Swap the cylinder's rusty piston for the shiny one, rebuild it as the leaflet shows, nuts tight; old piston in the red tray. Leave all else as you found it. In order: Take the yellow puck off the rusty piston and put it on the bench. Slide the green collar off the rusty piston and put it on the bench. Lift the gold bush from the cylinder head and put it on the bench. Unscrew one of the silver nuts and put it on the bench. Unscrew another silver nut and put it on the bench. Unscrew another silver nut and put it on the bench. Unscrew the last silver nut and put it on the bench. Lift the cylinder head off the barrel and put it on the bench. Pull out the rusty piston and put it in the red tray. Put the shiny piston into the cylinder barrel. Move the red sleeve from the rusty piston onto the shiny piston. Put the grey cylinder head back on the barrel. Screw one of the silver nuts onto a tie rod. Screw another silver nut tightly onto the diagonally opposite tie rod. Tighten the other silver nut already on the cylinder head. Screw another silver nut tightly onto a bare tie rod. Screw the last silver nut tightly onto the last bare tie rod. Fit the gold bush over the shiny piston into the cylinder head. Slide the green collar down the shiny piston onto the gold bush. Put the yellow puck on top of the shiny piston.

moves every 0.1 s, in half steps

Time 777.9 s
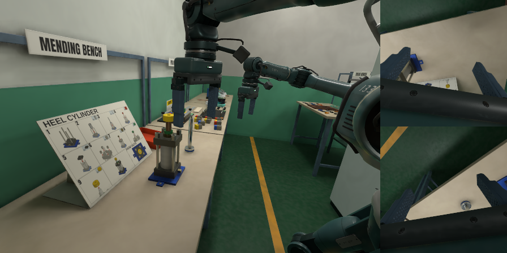C517 R563547450499600500437499423110e632504479 L504527351500600501437500423110e548476289

hold
R500494500
R500486500502500499500
R500472500
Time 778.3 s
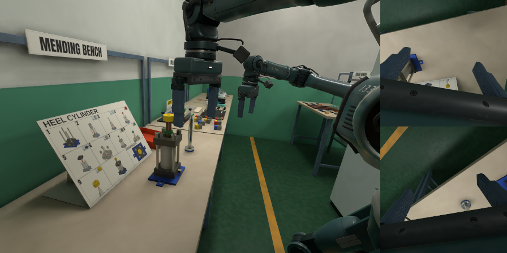C517 R563545450500600500437500423110e632503479 L504527351500600501437500423110e548476289

R500458500
R500458500
R500470500
R500484500
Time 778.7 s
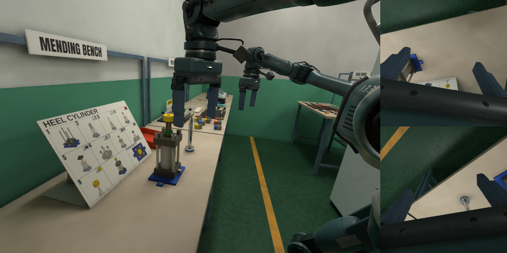C517 R563537450499600500437500423110e631499477 L504527351500600501437500423110e548476289

R500494500
hold
hold
hold
R500496500 L500494500
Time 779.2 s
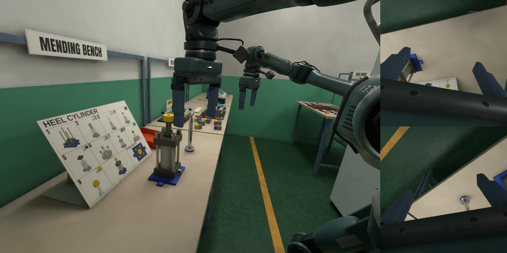C517 R563537450500600500437500423110e631499477 L504527351500600501437500423110e548476289

R500484500e500482500 L500484500e500484500
R500474500e500470500 L500474500e500472500
R500474500e500472500 L500474500e500472500
R500488500e500486500 L500488500e500486500
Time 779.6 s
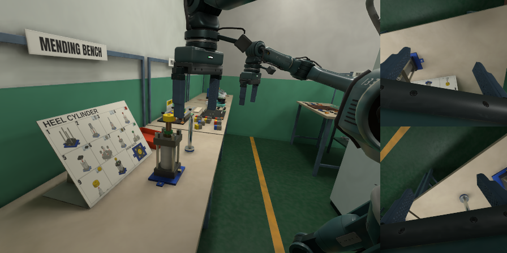C517 R563532450500600500437500423110e631494477 L504522351500600501437500423110e548471290

hold
hold
hold
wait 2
L497498499501500502500
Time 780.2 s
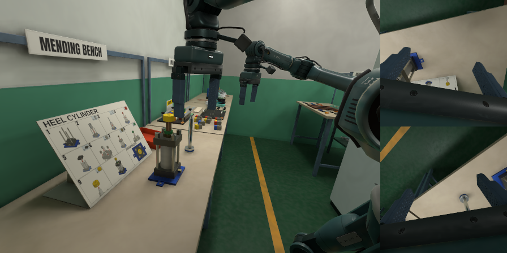C517 R563532450500600500437500423110e631493477 L504523351500600501437500423110e548471290

L495496498502502504500
L492496497503506507500
L488494497505508511500
L483492496506508515500e510502483
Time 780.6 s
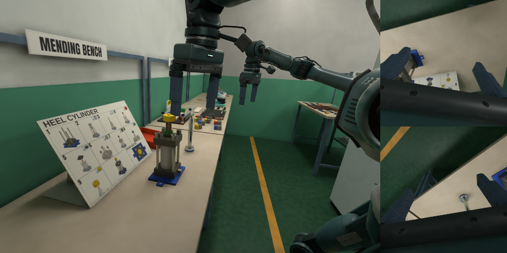C517 R563532450500600500437500423110e631493477 L502522350494600503434499425110e549472287

L480490498510510518500e513502479
L477486497510512522500e515506474
L474482496511516526500e516512471
L471478498512518527500e517516469
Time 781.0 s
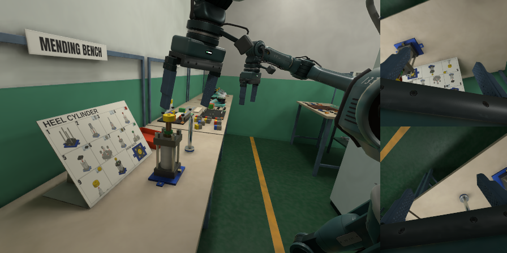C517 R563532450500600500437500423110e631493477 L497519350479597511428493431110e552473282

L470474502512520532500e517516469
L471470504512522536500e516520467
L473464508512526538500e515526465
L473458512512528543500e515530465
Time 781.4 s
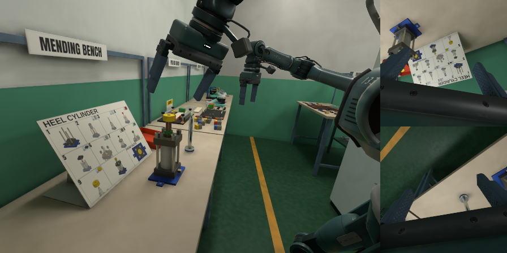C517 R563532450500600500437500423110e631493477 L491512350458587525421479443110e555478275

L477450517512530547500e514534468
L481442521510532552500e512538468
L487436525509534555500e510542472
L493430529507536560500e507544475
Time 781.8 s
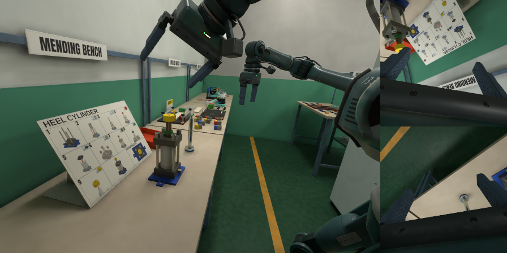C517 R563532450500600500437500423110e631493477 L487502354439568541422455457110e558486268

L496426530500536565500e504544479
L498424529494536572500e501544482
L500428526488536577500e502542484
L501432523480534585500e500540489
